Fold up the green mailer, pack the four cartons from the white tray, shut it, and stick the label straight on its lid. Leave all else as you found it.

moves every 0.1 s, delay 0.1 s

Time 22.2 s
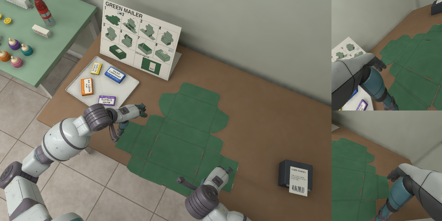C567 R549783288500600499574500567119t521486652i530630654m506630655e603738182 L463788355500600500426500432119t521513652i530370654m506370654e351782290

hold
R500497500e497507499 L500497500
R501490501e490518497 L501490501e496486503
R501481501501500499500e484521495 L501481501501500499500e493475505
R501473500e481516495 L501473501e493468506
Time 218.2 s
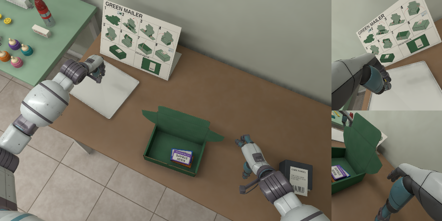C567 R581774311498599513490487599119t522486652i530629654m506630655e626695175 L419791422500600505479505402001t522454654i530434655m506430654e349743297

L479503518t500510500i500488499m500490500
L477504520500499500500t500511500i500489499m500489500
L478504519t500512500i500488500m500489500
L478503519500499500500t500512500i500488500m500489500
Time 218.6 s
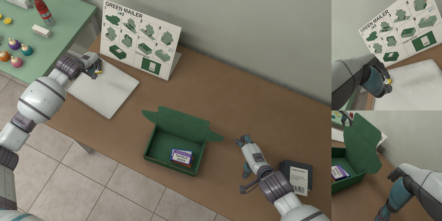C567 R581774311498599513490487599119t522486652i530629654m506630655e626695175 L410792429500600504479504402027t521466654i530418655m506418654e349741300

L479502519t500511500i500489500m500489500
L478503519500499500500t500511500i500489500m500489500
L484503514t500511500i500489500m500489500
Lt500512500i500489500m500489500
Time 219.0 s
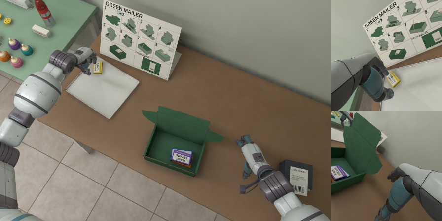C567 R581774311498599513490487599119t522486652i530629654m506630655e626695175 L402793436501600504480504402056t521480654i530404655m506404654e350739303

L499501501500500500500t500512500i500489500m500489500
Lt500512500i500489500m500489500
Lt500511500i500489500m500489500
Lt500511500i500490500m500489500
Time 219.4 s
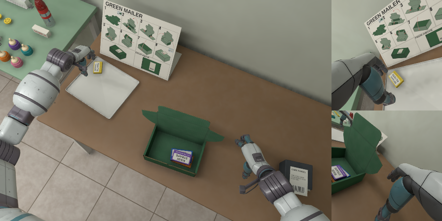C567 R581774311498599513490487599119t522486652i530629654m506630655e626695175 L401793437501600504480504402081t521492654i530391655m506391655e351739303

L500500500m500493500
Lt500501500i500500499m500501500
L506506506501495500500t500497500i500504500m500505500
L514514514503488500500i500505500
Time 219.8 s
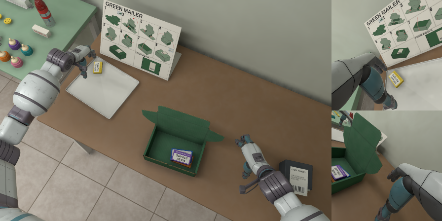C567 R581774311498599513490487599119t522486652i530629654m506630655e626695175 L401793437501600504480504402098t521502654i530383654m506383655e352739303

L521521518504484500500t500497499
L521522519504484500500t500497500
L515523513503489500500t500499500i500502500m500502500
L506524506i500499500m501500500
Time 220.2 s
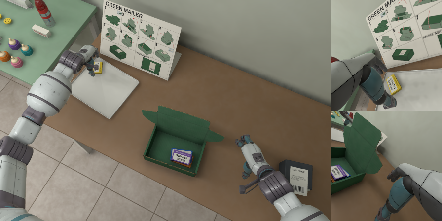C567 R581774311498599513490487599119t522486652i530629654m506630655e626695175 L408801444501600508501508400091t521498653i530387655m506386655e365746306

L500520498t500499500i500499500
L499514494t500499500i500499500
L501507490
L501503488m499500500
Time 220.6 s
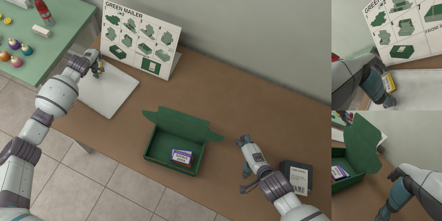C567 R581774311498599513490487599119t522486652i530629654m506630655e626695175 L409808444500600509503509400090t521497654i530387655m506387655e366748304

L501501490
L500500495
hold
hold
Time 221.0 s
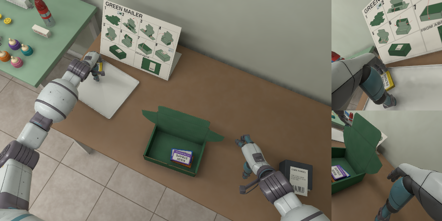C567 R581774311498599513490487599119t522486652i530629654m506630655e626695175 L409808440500600510503510401090t521497654i530387655m506387655e364749302

hold
Lt500499500i500502500m500502500
Lt500496500i500505500m500505500
hold
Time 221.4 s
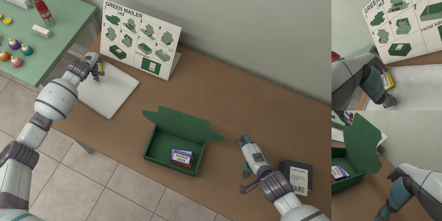C567 R581774311498599513490487599119t522486652i530629654m506630655e626695175 L409808440500600509503509400087t521496654i530389655m506389655e364749302

Lt500496500i500505500m500505500
Lt500497500i500505500m500505500
Lt500497500i500505500m500505500
Lt500497500i500505500m500505500
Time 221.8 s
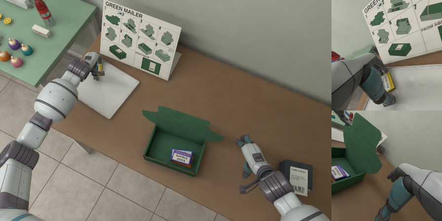C567 R581774311498599513490487599119t522486652i530629654m506630655e626695175 L409808441500600509503509400078t521492654i530394655m506394655e364749302

Lt500497500i500505500m500505500
Lt500496500i500505500m500505500
Lt500496500i500505500m500505500
Lt500496500i500505500m500505500
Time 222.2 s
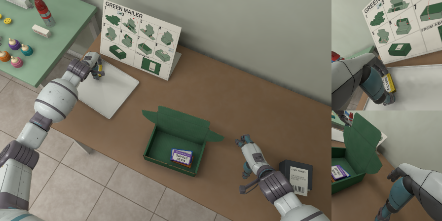C567 R581774311498599513490487599119t522486652i530629654m506630655e626695175 L409808440500600509503509400067t521488653i530401655m506401655e364749302

Lt500496500i500505500m500499500
Lt500499500i500501500m500501500
Lt500494500i500503500m500502500
L500501501
L500502503497499500500t500493499i500504499m500503499
L500504505495499500500m500503499
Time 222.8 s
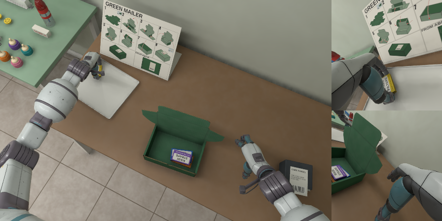C567 R581774311498599513490487599119t522486652i530629654m506630655e626695175 L409808441500600509503509400063t521486654i530403655m506402655e365749303

L500506506494500500500
L500507505495500500500i500503500
hold
hold
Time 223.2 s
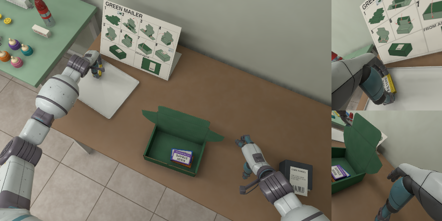C567 R581774310498599513490487599119t522486652i530629654m506630655e626695175 L409808442500600503503503400063t521488653i530405654m506404654e368747307

L500507500
hold
hold
hold
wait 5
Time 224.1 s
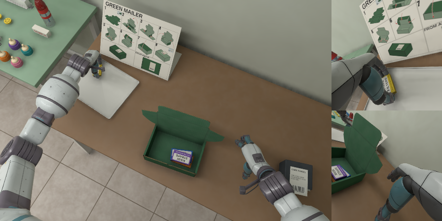C567 R581774310498599513490486599119t522486652i530629654m506630655e626695175 L409808442500600504504504400063t521487653i530405654m506404654e367747306

hold
hold
Lt501491500
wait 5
L500503499501500501500t501496500i500501500m500501500
L500500499503500501500t500499500i500501500m500501500
L500499499503501500500t500501500i500499500m500499500
hold
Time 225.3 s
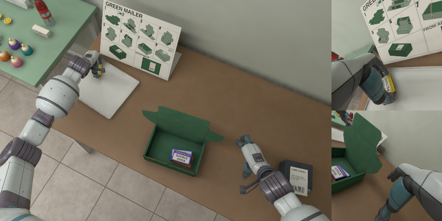C567 R581774311498599513490487599119t522486652i530629654m506630655e626695175 L409808442499600507503507400064t521488653i530404654m506403654e366748305

Lt500502500i500498500m500498500
Li500498500m500498500
Lt500504500i500492500m500493500
L500502500t500507500i500489500m500490500
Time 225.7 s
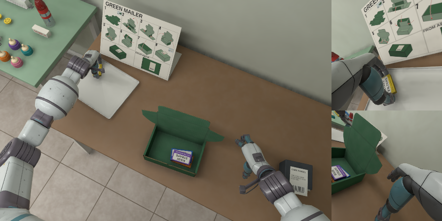C567 R581774311498599513490486599119t522486652i530629654m506630655e626694175 L409808442500600507503507400069t521490653i530401654m505400654e366748305

L500503500498500500500t500507500i500488500m500489500
L500505500497500500500t500504500
L500506501496500500500t500501500
L499507500496500500500t500499500
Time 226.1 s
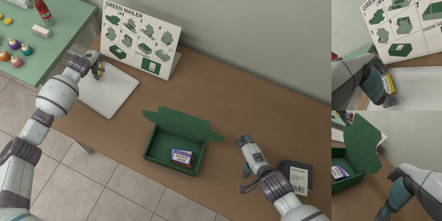C567 R581774311498599513490486599119t522486652i530629654m506630655e626695175 L409809442500600504503504400086t521496653i530389654m505389654e367747306

hold
hold
L500501500
hold
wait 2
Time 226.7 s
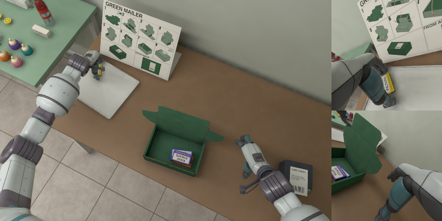C567 R581774311498599513490487599119t522486652i530629654m506630655e626695175 L409810442500600502503502400086t521496653i530389654m505389655e368747307

Lm500500501
L499502500
hold
hold
Lt500499501
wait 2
L500503500t500497500i500505501m500503500
Lt500498500i500507501m500505500
Lt500498499i500506500
